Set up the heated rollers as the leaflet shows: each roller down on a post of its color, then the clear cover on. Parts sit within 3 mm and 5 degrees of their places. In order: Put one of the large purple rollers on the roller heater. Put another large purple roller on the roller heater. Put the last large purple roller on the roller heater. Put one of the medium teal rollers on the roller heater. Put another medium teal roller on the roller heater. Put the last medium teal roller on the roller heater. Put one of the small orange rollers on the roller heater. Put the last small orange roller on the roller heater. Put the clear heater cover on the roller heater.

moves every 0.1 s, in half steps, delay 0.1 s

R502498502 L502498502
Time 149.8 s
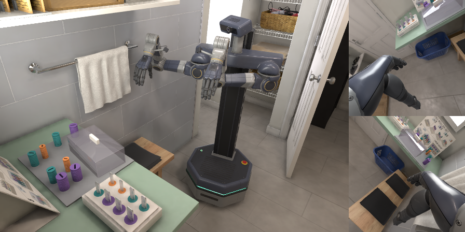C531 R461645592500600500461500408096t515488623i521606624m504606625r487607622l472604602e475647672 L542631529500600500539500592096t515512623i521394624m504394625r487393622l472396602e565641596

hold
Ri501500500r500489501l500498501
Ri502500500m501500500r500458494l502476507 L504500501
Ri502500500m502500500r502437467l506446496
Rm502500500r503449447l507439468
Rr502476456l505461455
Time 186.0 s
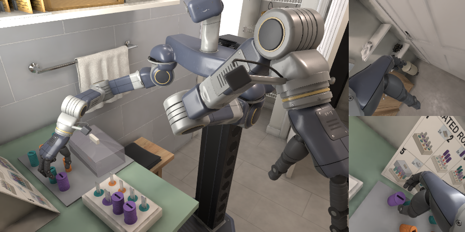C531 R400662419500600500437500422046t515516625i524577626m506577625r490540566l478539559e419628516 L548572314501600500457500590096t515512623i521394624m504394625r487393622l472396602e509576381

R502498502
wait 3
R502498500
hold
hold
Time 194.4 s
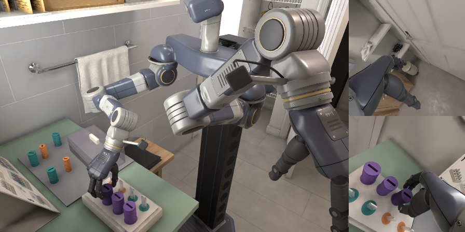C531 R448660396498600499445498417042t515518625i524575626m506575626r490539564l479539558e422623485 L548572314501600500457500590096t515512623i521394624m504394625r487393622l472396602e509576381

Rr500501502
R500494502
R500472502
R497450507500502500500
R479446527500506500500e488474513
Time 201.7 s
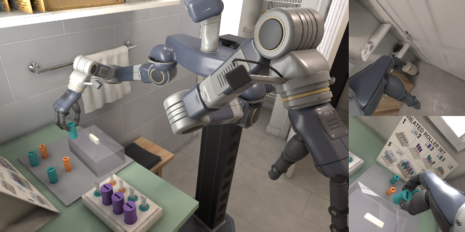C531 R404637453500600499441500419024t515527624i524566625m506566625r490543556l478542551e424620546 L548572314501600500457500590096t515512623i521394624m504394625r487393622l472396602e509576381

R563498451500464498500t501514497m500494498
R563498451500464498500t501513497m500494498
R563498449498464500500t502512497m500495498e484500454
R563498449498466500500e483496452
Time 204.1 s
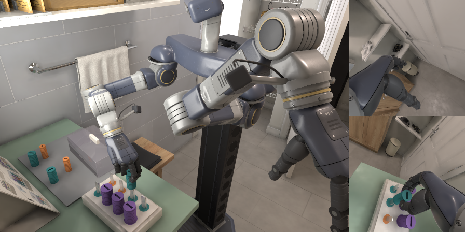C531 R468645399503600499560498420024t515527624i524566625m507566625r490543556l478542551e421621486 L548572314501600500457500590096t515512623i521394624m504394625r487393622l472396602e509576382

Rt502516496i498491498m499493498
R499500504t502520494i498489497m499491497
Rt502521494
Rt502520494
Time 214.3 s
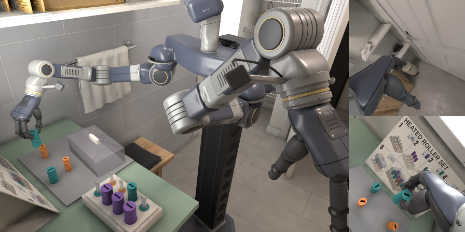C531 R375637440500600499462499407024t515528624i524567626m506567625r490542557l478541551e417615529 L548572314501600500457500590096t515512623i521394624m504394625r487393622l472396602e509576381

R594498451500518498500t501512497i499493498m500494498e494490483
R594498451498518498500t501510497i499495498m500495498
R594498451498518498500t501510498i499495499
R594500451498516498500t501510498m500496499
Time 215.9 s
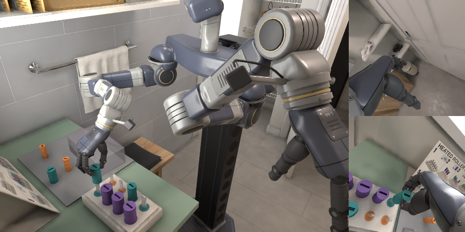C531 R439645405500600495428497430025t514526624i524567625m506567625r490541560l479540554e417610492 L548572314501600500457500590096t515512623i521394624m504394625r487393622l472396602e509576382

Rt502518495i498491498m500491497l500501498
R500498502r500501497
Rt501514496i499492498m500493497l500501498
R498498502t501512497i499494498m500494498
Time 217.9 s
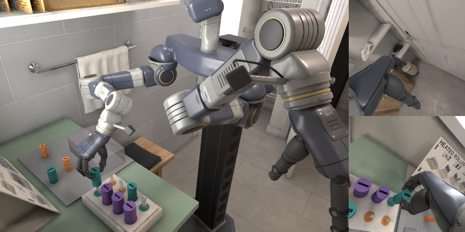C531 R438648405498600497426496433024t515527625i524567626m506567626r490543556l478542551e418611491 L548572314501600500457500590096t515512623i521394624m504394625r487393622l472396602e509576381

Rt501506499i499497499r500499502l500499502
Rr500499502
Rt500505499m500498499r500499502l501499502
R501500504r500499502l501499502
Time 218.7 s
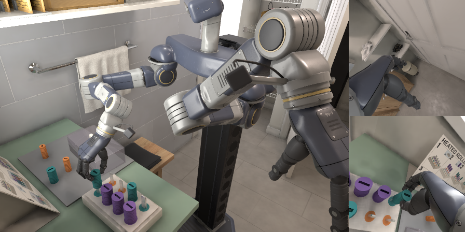C531 R438651405499600498426498432025t515527624i524567625m506567625r490541560l479540554e418612491 L548572314501600500457500590096t515512623i521394624m504394625r487393622l472396602e509576382

R500534502t502516496i498492498m500492497r500501497l500501498
R500528502t501514496m500493497l500501498
R501520504t501512497i499493498m500494498r500501498
R501512504t501509498i500496499m500496499
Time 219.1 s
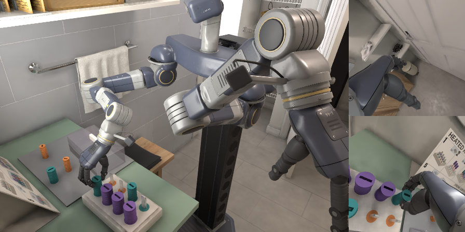C531 R438658405499600498426498432024t515527624i524566626m506566625r490543557l478541552e418616492 L548572314501600500457500590096t515512623i521394624m504394625r487393622l472396602e509576381

Rt500503500i500499500m500499500r500500501
R500500502t500499500i500501500m500501500l500499501
Rt500498500i500502500m500502500
Rt500497500i500503500m500503500
Rt500496500i500504500m500504500
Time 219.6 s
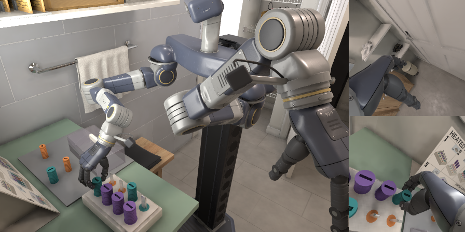C531 R438660405499600498426498432028t514525625i524568626m506568625r490543558l478541552e418617492 L548572314501600500457500590096t515512623i521394624m504394625r487393622l472396602e509576382

Rr500498503l501499503
Ri499502500r500498504l501499504
Rt501499500r500499502l501499503
Rr500500502l500500502
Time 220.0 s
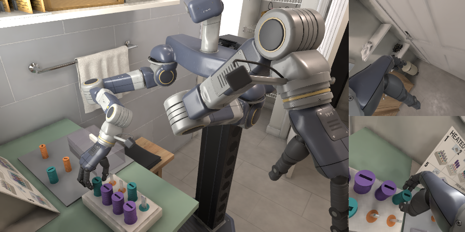C531 R438660405499600498426498432035t514522625i524572626m506572626r490541561l478540555e418617492 L548572314501600500457500590096t515512623i521394624m504394625r487393622l472396602e509576381

Rr500500502l500500502
hold
Rr500500502l500500502
Rr500500502
Rr500500502
R500494502r500500502l501500501
R500474502e497480497
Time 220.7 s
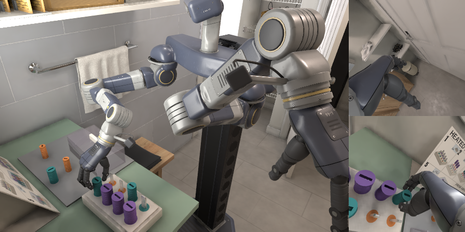C531 R438660405499600498426498432035t515522625i523572626m506572626r490541565l478540559e418617492 L548572314501600500457500590096t515512623i521394624m504394625r487393622l472396602e509576382

R497454505r500499501
R476448513500504502500
R450452525500510500500t500498500i500502500m500502500
R428468534502518500500
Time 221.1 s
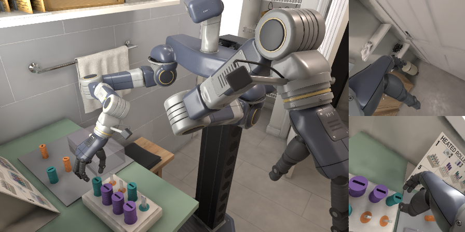C531 R434650406498600498425497434035t515522625i523572626m506572626r490540566l479539559e417612493 L549572313501600500457500590096t515512623i521394624m504394625r487393622l472396602e509576381

R410484540502522500500e489490545
R407494543502524500500e490492549
R407500543500524500500e494496546
R409502540500524500500
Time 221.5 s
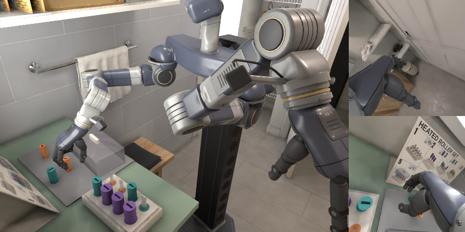C531 R415647415499600499415499448039t515520625i523574626m506574626r490540566l479539559e415610503 L548572314501600500457500590096t515512623i521394624m504394625r487393622l472396602e509576381

R409506542502524500500
R413520542502524500500
R418534538500524500500e501514524
R439550528500520500500e503518512
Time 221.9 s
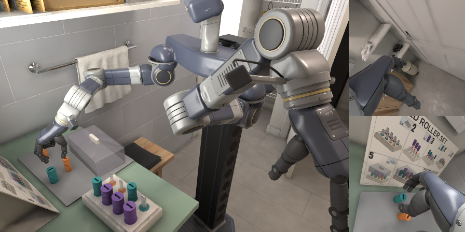C531 R395651424500600500407500464039t515520625i523574626m506574626r490540566l479539559e415612511 L548572314501600500457500590096t515512623i521394624m504394625r487393622l472396602e509576381

R463556518500514500500e505528503
R486544509e504522499
R497526503
R502512502
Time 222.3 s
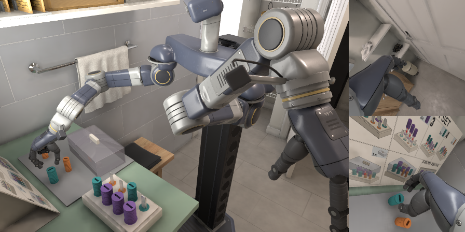C531 R387661427500600500404500472039t515520625i523574626m506574626r490540566l479539559e415616514 L548572314501600500457500590096t515512623i521394624m504394625r487393622l472396602e509576382

hold
hold
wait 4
R502498502500502500500
hold
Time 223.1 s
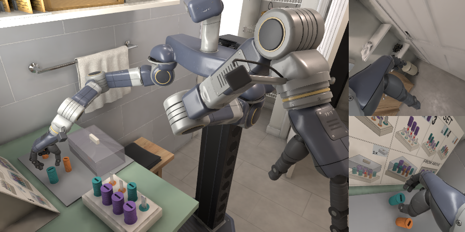C531 R387662427500600500404500472039t515520625i523574626m506574626r490540566l479539559e416617514 L548572314501600500457500590096t515512623i521394624m504394625r487393622l472396602e509576382

hold
hold
R500520502
R502538502t500506500i500495500m500495500
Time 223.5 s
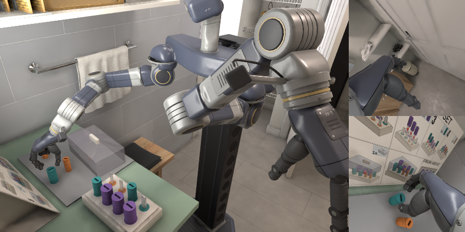C531 R387662427500600500404500473039t515520625i523574626m506574626r490540566l479539559e416617514 L548572314501600500457500590096t515512623i521394624m504394625r487393622l472396602e509576382

R502536502i500494500
R500526502t500506500i500494500m500494500
R500512502t500502500i500498500m500499500
R502504502t501513497i500493498m500494498r500501499l500500499
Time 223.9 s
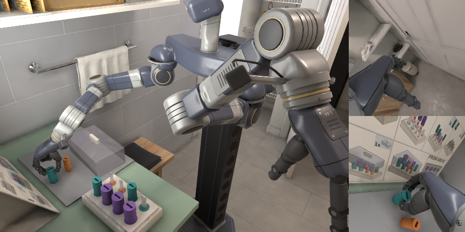C531 R387670427500600500404500473028t515525625i523568626m506568626r490540566l479539559e416621514 L548572314501600500457500590096t515512623i521394624m504394625r487393622l472396602e509576381

R502500502t503528490i499486495m500487494r500500497l500500497
Rt503530488i498485495m500485494
Rt503528490r500500497
Rt502526490r500500497l501501498
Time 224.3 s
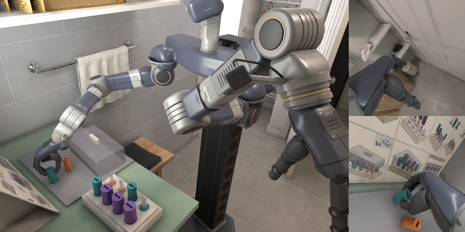C531 R388670427500600500404500473023t515529624i524566625m506567625r490540563l479540557e417621514 L548572314501600500457500590096t515512623i521394624m504394625r487393622l472396602e509576381

Rt502525491m499487495r500500497l501501498
Rt502522492i498489497m499490496r500500497l501501498
R500494502t501517495i499491498m500492497r500500497l500500498
R500470502500498500500t501515496i499492498l500500498e495482497
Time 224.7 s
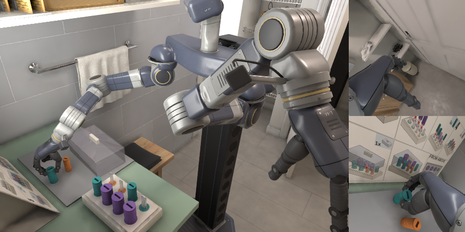C531 R388670427500600500404500473023t515529624i524566625m506567625r490540560l479541554e417621514 L548572314501600500457500590096t515512623i521394624m504394625r487393622l472396602e509576382

R502442502500496500500t501514496m500492498r500501497l500500498e492466500
R502420502500484500500t501513496i499493498m500493498l500501498e492460508
R504410501500472500500e493458516
R510408498500466500500t501513497r499501499e495460513
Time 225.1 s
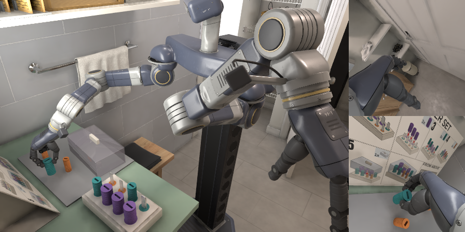C531 R388656427500600500406500465024t515528624i524566625m506567625r491541557l479541552e415615515 L548572314501600500457500590096t515512623i521394624m504394625r487393622l472396602e509576382

R523416493500464500500t501516496i498492498m500492497e496464511
R546434484498464500500t502518495i498491498m500491497r499502499
R566452475498464500500
R580470470500464500500
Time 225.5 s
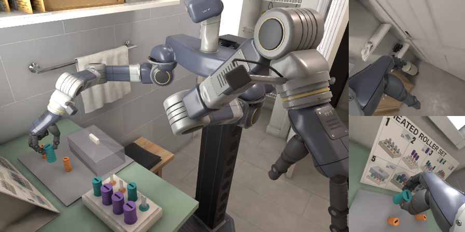C531 R395640424500600499420499441023t515528624i524566625m506567625r490542556l478542551e414608517 L548572314501600500457500590096t515512623i521394624m504394625r487393622l472396602e509576381

R583484470500464500500t502516495m500492497e499492484
R585494469500464500500t501515496i499492498m500493498
R586498471500464500500
R585500469498464500500t501514496i499493498
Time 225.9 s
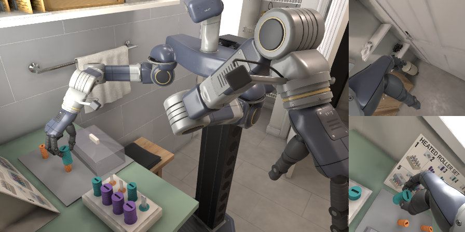C531 R413637417499600500439499421024t515528624i524566625m507567625r490543556l478542551e414606514 L548572314501600500457500590096t515512623i521394624m504394625r487393622l472396602e509576381

R585498469498464500500
R585498469500464500500t501513496e502500463
R585498469500464500500t501512497m499494498e502498463
R583498470498464498500e504502462
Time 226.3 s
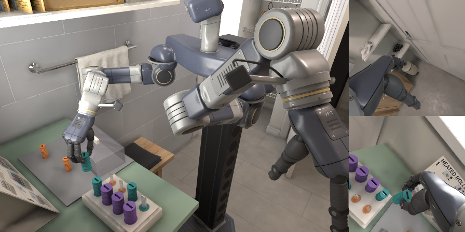C531 R432637409499600499463499407024t515528624i524566625m507567625r490543556l478542551e414607506 L548572314501600500457500590096t515512623i521394624m504394625r487393622l472396602e509576381

R584498471498464498500t502515496m500493497
R586498471500464500500
R585500469500464500500t502516496i498492498
R583500470498464498500t501517495m500492497e515502448
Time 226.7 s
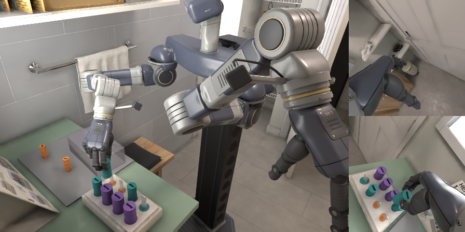C531 R451637402499600499491499400024t516528624i524566625m506566625r490543556l478542551e416608497 L548572314501600500457500590096t515512623i521394624m504394625r487393622l472396602e509576381

R583502470498464498500e517502447
R584506471498464500500e519504447
R582510472498466500500
R571520476500474498500
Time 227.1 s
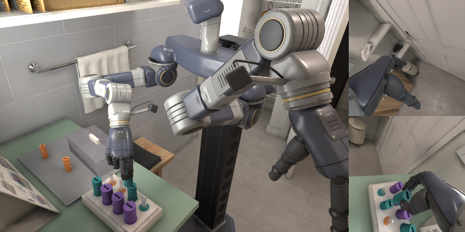C531 R469638395500600498519498402024t516528624i523566625m506566625r490543556l478542551e419608485 L548572313501600500457500590096t515512623i521394624m504394625r487393622l472396602e510576381

R555532482500482498500
R531530491498490500500
R510518500
R501508504
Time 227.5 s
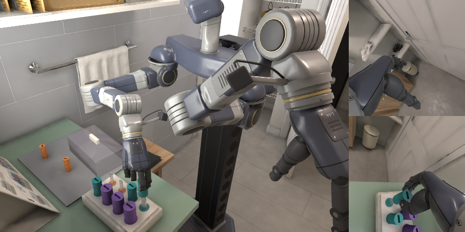C531 R479644391500600498530498405024t516528624i523566625m506566625r490543556l478542551e424612477 L549572313501600500457500590096t515512623i521394624m504394625r487393622l472396602e510576381

hold
hold
hold
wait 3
R499498506
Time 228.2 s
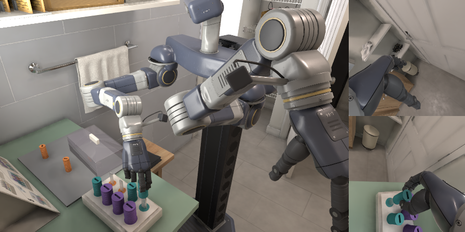C531 R479645391500600497530497405024t516528624i523566625m506566625r490543556l478542551e424613477 L548572313501600500457500590096t515512623i521394624m504394625r487393622l472396602e510576381

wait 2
R500500502
hold
R502502502500498498500
R502506502
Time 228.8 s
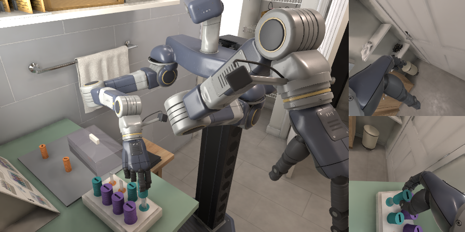C531 R479645391500600497530497405024t516528624i523566625m506566625r490543556l478542551e423613477 L548572313501600500457500590096t515512623i521394624m504394625r487393622l472396602e510576381

R500506502500500498500
R498506502
R498508502
R501508504
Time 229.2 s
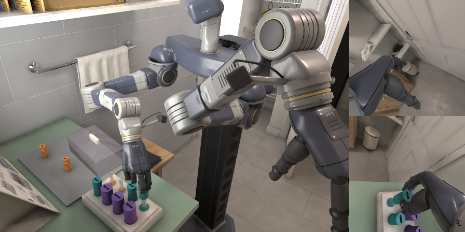C531 R479646391502600497531497405024t516528624i523566625m506566625r490543556l478542551e423614478 L548572313501600500457500590096t515512623i521394624m504394625r487393622l472396602e510576381

R501508504
R500506502
R500504502
hold
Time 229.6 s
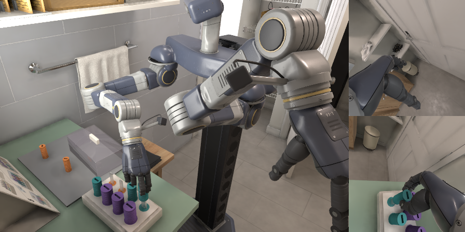C531 R479648391502600497530497405024t516528624i523566625m506566625r490543556l478542551e424616478 L548572313501600500457500590096t515512623i521394624m504394625r487393622l472396602e510576381

hold
hold
R501506504e500500502
R501518504e499502504
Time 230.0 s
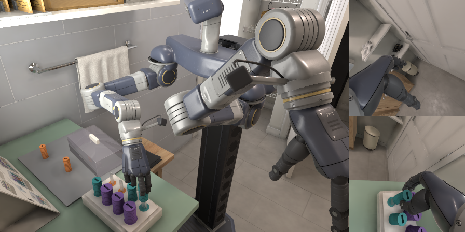C531 R479649391502600497531497405024t516528624i523566625m506566625r490543556l478542551e424616478 L548572313501600500457500590096t515512623i521394624m504394625r487393622l472396602e510576381

R501528504
R501534504
R500532502
R498528502
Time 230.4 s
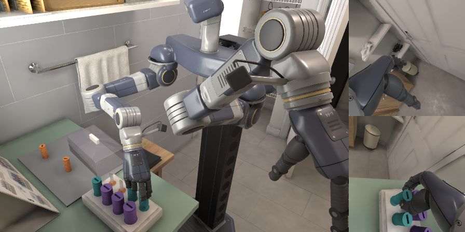C531 R479656391502600497531497405024t516528624i523566625m506566625r490543556l478542551e424618479 L548572313501600500457500590096t515512623i521394624m504394625r487393622l472396602e509576382

R501520504
R501512504t500512497i499494498m500495498
Rt500504499i500498499m500498499
Rt500499500i500501500m500501500
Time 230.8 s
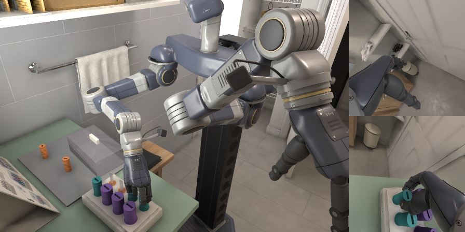C531 R479660391502600497531497405024t515528624i523566625m506567625r490543556l478542551e424621480 L548572313501600500457500590096t515512623i521394624m504394625r487393622l472396602e509576381

R501500504t500498500i500502500m500502500
Rt500497500i500503500m500503500
Rt500496500i500504500m500503500
Rt500497500
Rr500498502l500499502
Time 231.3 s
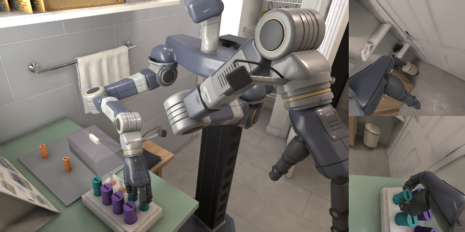C531 R479660391502600497531497405032t515523624i524571625m506571625r490543556l478542551e424621480 L548572313501600500457500590096t515512623i521394624m504394625r487393622l472396602e509576381

Rt500499500r500498506l500499503
Rr500500505l501497504
Rr500500503l501499505
Rr500500502
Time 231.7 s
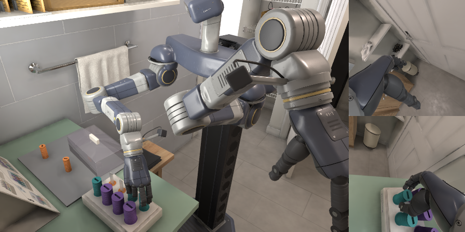C531 R479660391502600497531497405034t515522624i524572625m506571625r490541561l479539555e424621480 L548572313501600500457500590096t515512623i521394624m504394625r487393622l472396602e509576381

Rr500500502l500500503
R500494502m500501500r500500502
R498472502r500500502l500500502
R493448506r500500502
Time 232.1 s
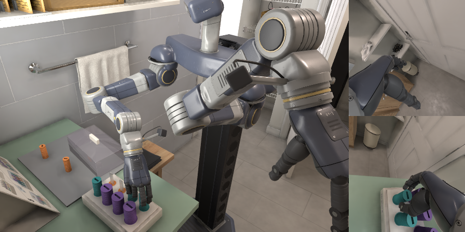C531 R479659391502600497530497405034t515522624i524572625m506572625r490541563l478539559e424621480 L548572313501600500457500590096t515512623i521394624m504394625r487393622l472396602e509576381

R472444521500506500500e485472518
R445454537500512500500r500499502e475474544
R423470550500518500500t500506499i500497499m500497499r500499500l501500499e471488566
R412486558500524500500t500501500i500498500m500498500r500499501l501500500e474502579
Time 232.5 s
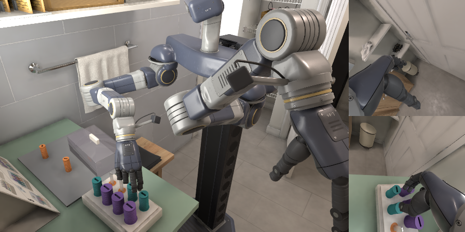C531 R470648396501600497524497403035t515522624i524572625m506572625r490540566l478539560e421615484 L549572313501600501457500590096t515512623i521394624m504394625r487393622l472396602e509576381

R408496559502524500500t500508498i499496499m500496499r500500499l501500499e479504582
R408498557502524500500t500498501i500501501m500501501r500500501l500500501e486506579
R408500557502524502500m500501501e491508580
R410500558502526502500e496506577
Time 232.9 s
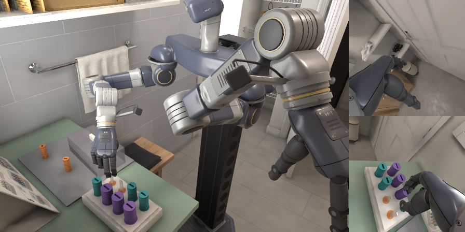C531 R450647409501600497506497400029t515526624i523570625m506570625r490540566l479539560e416616503 L548572314501600500457500590096t515512623i521394624m504394625r487393622l472396602e509576381

R410500558500526500500e501502578
R408498557500524500500e505504571
R408498557502524502500i500499500e508506564
R408500557502524502500e510504557
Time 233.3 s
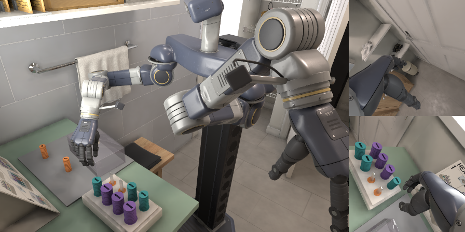C531 R429647421501600498486498401032t515523625i524571626m506571626r490540566l479539560e416618521 L548572314501600500457500590096t515512623i521394624m504394625r487393622l472396602e509576381

R408500557502524502500e512502555
R410498556500526500500e513502550
R410498558500526500500e514500544
R410500558502524500500e512500536
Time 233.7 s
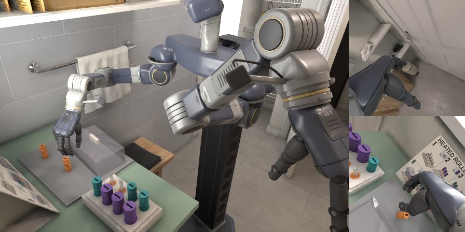C531 R409647434500600498467498406032t515523625i524570626m506571626r490540566l479539560e419619534 L548572314501600500457500590096t515512623i521394624m504394625r487393622l472396602e509576381

R410500556502524502500e511498530
R408498557502524502500e510498527
R408498557500524502500e506494517
R410502556500526500500e505496515
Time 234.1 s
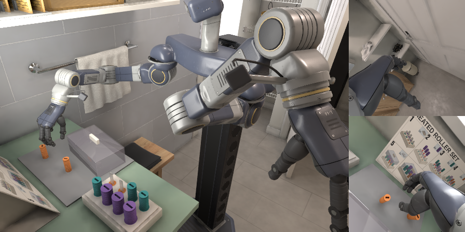C531 R388647447500600499450500413032t515523625i524570626m506571626r490540566l479539560e422618541 L548572314501600500457500590096t515512623i521394624m504394625r487393622l472396602e509576381

R412512556500526500500e504500509
R417526551500524500500e503504503
R433548541502522502500e504516499
R453560531502518502500
